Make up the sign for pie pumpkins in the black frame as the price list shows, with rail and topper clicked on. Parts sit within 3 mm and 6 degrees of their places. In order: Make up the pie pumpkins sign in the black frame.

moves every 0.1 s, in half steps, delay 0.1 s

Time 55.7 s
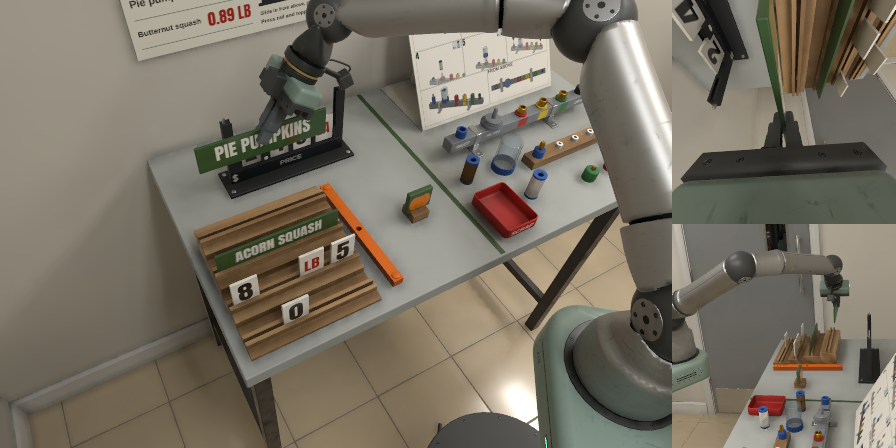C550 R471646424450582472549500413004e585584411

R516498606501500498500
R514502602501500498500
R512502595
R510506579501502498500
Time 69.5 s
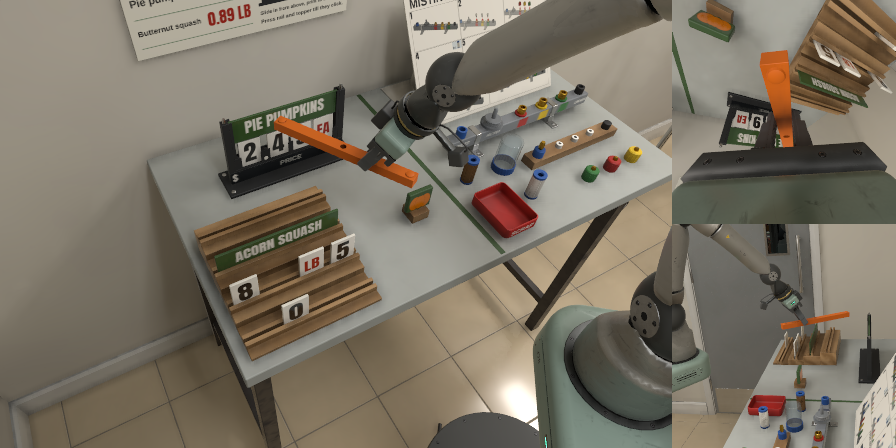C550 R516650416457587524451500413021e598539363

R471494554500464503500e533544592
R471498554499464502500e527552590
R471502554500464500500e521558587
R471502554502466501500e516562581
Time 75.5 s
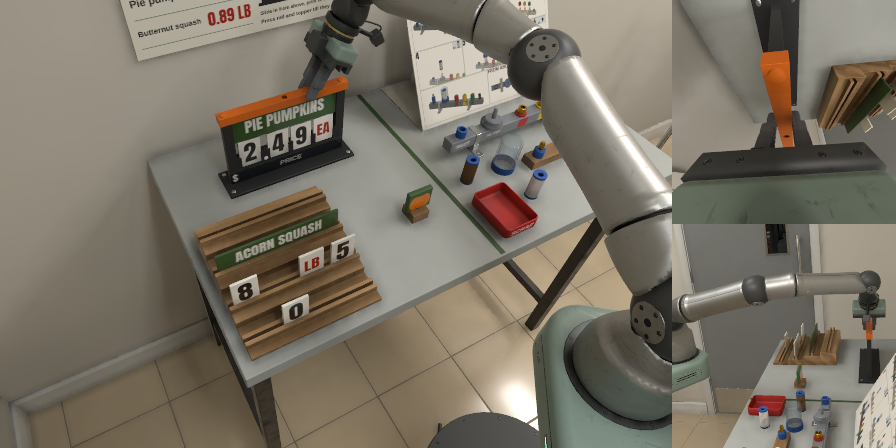C550 R489657468456586476548500412021e578603417

R502500501
R500490500
R503474497
R510454482
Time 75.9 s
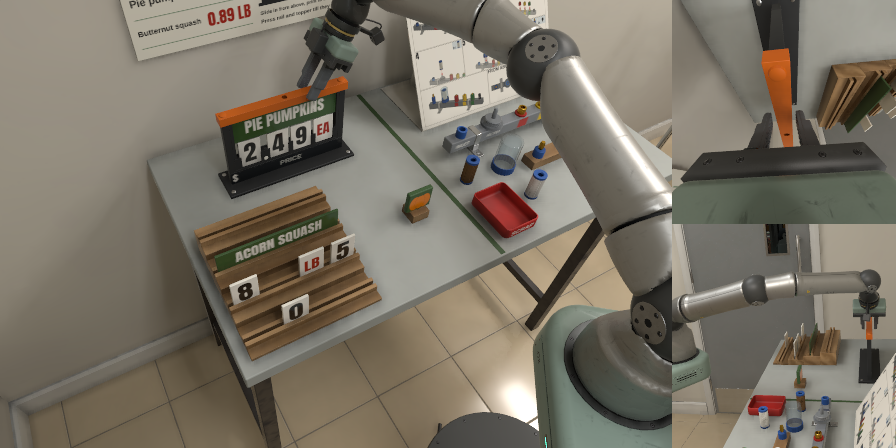C550 R489655468456586476548500412033e577603417

R522444464e557446497
R538460441499500502500
R554490425497500503500
R571510423497500503500
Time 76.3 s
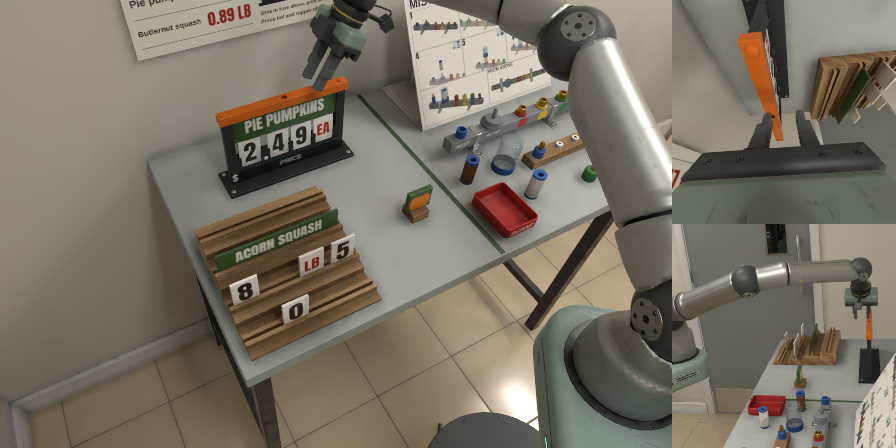C550 R493646460456586476548500412033e589592416

R585520435497500503500
R593526444
R596528449497498503500
R595528451496498505500e599486478
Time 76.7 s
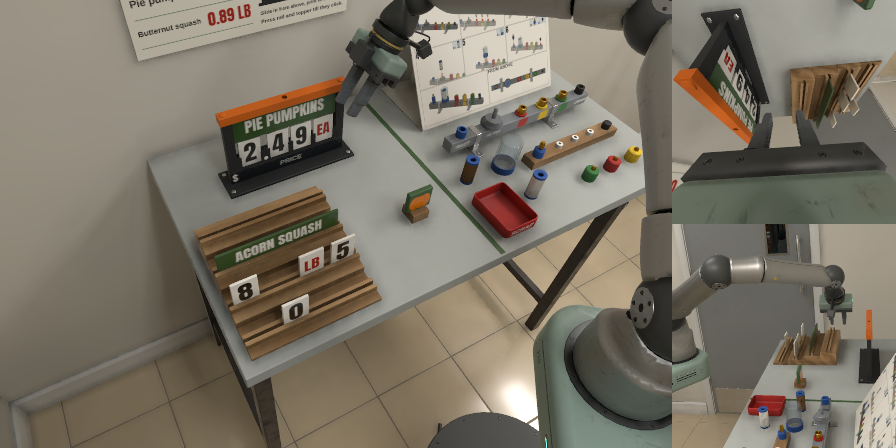C550 R511649446454585476548501412033e612580412

R595530451e596492475
R595530451497500503500
R592532451
R579546461497498503500
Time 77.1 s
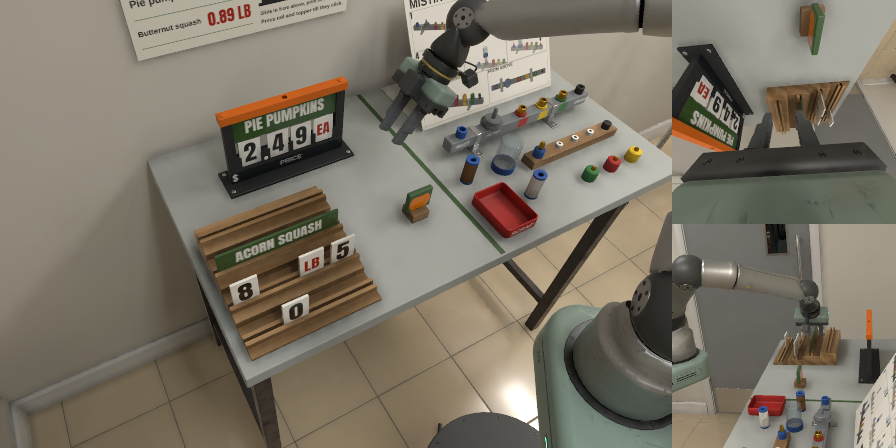C550 R531656435451583474548501412033e633577406

R558562470
R532566483497500500500
R514560493497500500500
R501546498
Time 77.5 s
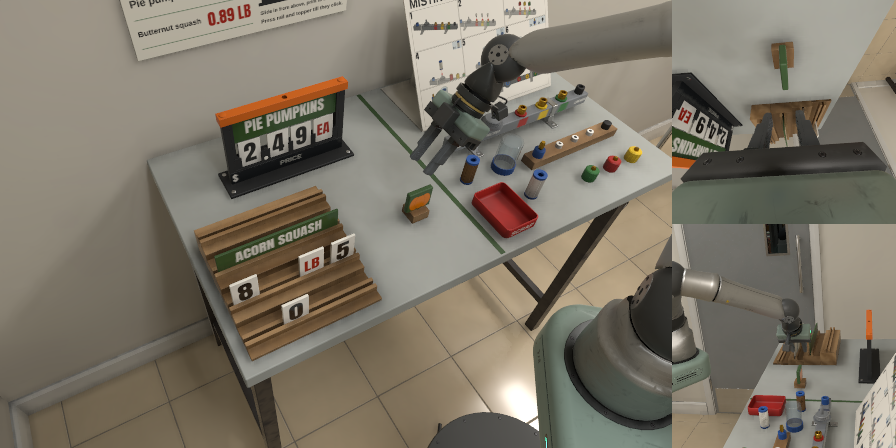C550 R544668428450582473548501412033e644580403

R500530500
R500516500500500500500
R500508500
hold
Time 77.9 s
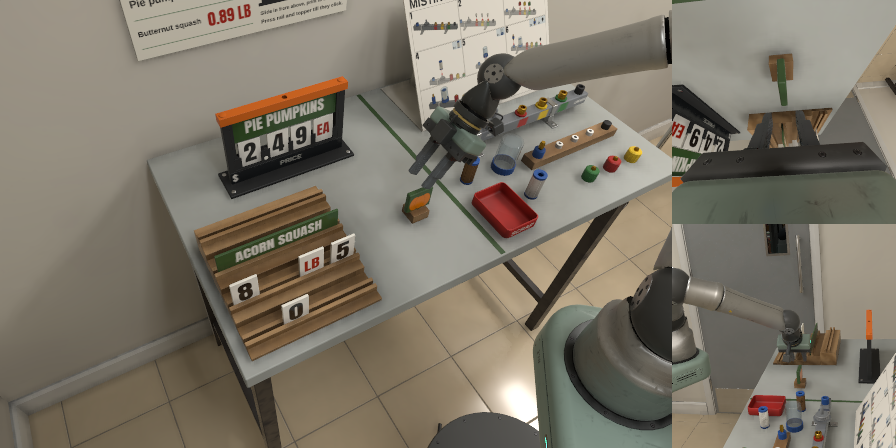C550 R545675428450582472549500413033e644585406

hold
hold
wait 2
R500510500
R501522498
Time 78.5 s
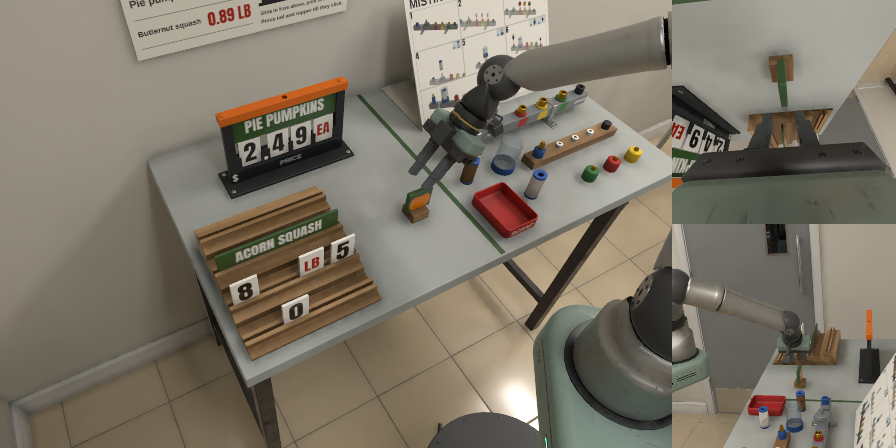C550 R545676428450582472548500413033e644585406

R500534497
R498542499500498500500
R500544500
R502538501
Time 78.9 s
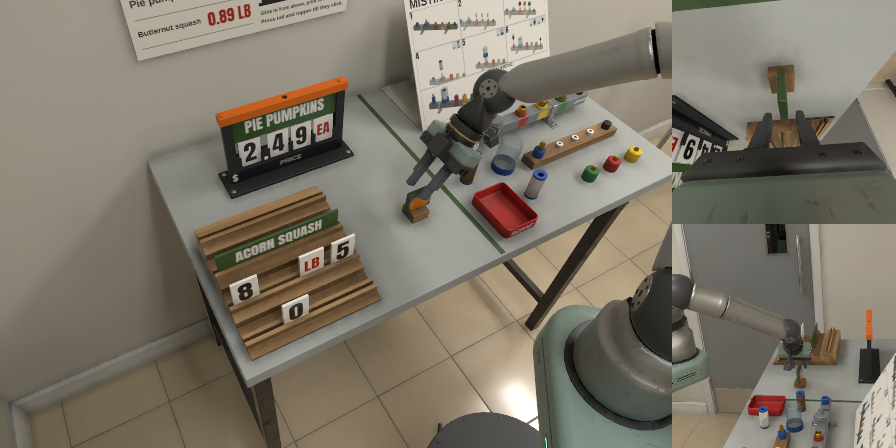C550 R545684427450582472549500413033e643588408

R500528500
R498520499
R500510500
R502506501
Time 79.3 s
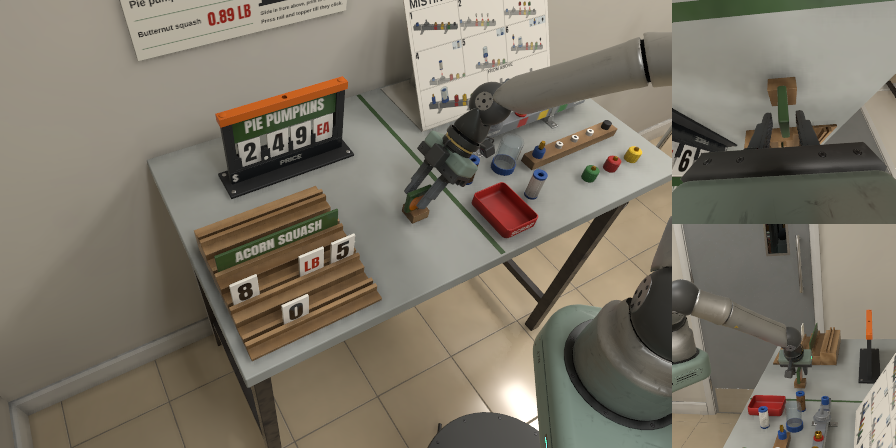C550 R545689427450582472549500413033e642592411

hold
R500500500
R500498500502500501467
hold
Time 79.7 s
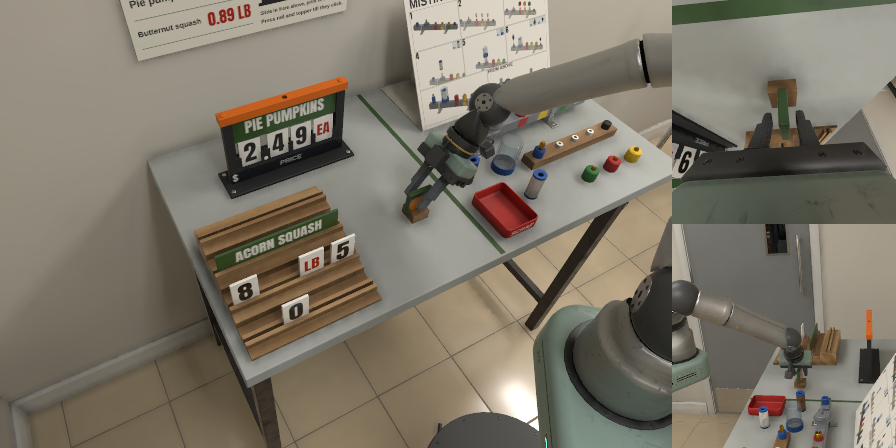C550 R545690427450582472549500413033e642593411

hold
hold
hold
hold
R497490500
